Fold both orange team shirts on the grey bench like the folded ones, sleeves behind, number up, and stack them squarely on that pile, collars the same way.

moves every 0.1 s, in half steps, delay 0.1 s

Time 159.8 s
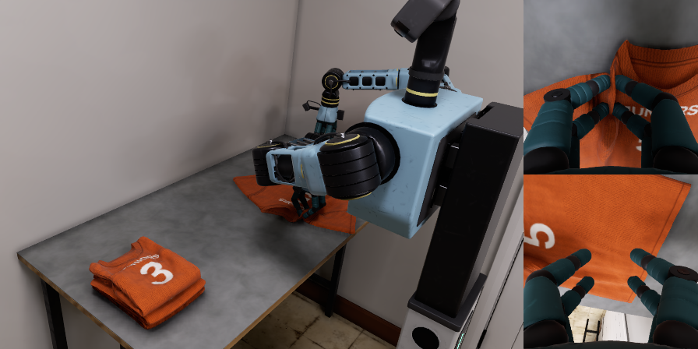C527 R563647615499600500541500591041t518471631i519529631m481529631r481471631e631580583 L546678547500600499421501561000t519509629i519493629m481492629r481508629e512608480

R542516501500550500500
R539516500500548500500
R541514499499548498500
R540514497499548498500
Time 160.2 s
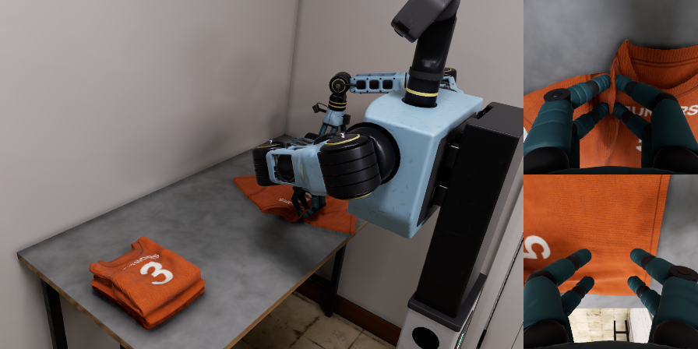C527 R570650616499600500564500577041t518471631i519529631m481529631r481471631e637581581 L546678547500600499421500561000t519509629i519493629m481492629r481508629e512608480

R540514497499550498500
R540512495500550500500
R541512495500550500500
R541512495500548500500
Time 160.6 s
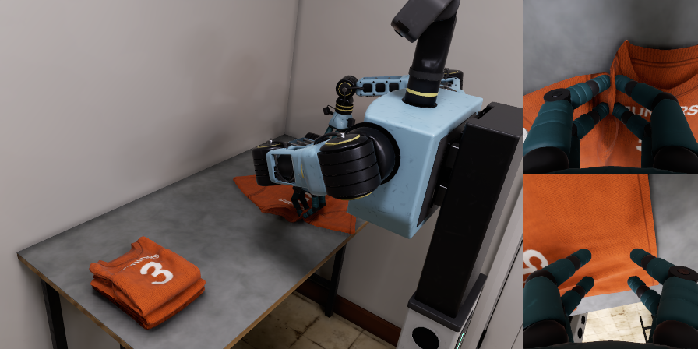C527 R576653616500600500582500557041t519471631i519529631m481529631r481471631e641581580 L546678547500600499421501561000t519509629i519493629m481492629r481508629e512608480

R541512495500548500500
R541512495500548500500
R539514494502550499500
R538514492502550499500
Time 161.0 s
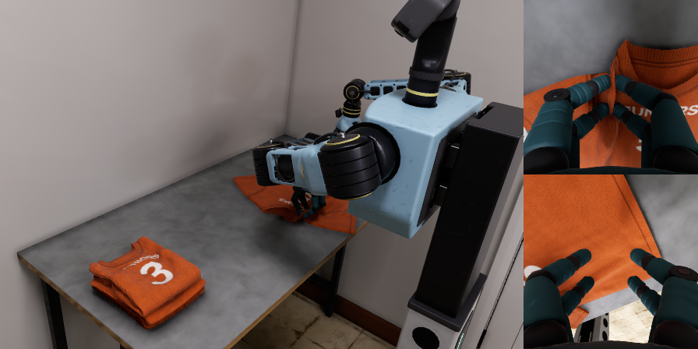C527 R583655616500600500595500533041t518471631i519529631m481529631r481471631e646582577 L546678547500600499421501561000t519509629i519493629m481492629r481508629e512608480

R539516494500550500500
R539516494500548500500
R537518494500548500500
R534518493500548500500
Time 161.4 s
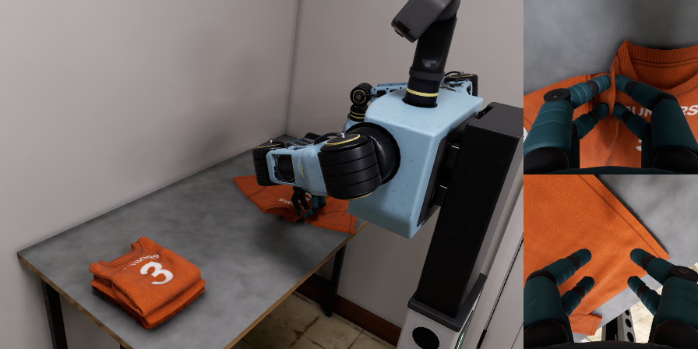C527 R589658615500600500600500506041t518471631i519529631m481529631r481471631e650582574 L546678547500600499421500561000t519509629i519493629m481492629r481508629e512608480

R534522493500550500500
R535524495500550500500
R533526496500550500500
R531528497500548500500
